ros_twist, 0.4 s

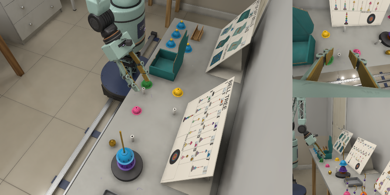R 363 -527 90, 59 -15 -79, -24 -97 1, 72. Base. Camera 679 -1186 935, -24 55 -80, 92 39 -1

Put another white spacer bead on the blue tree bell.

twist: {linear: {x: 0.000, y: 0.011, z: -0.004}, angular: {x: 0.01, y: 0.00, z: 0.02}}
gripper: {position: 0.072}
cmd_vel: {linear: {x: 0.000, y: 0.000}, angular: {z: 0.000}}
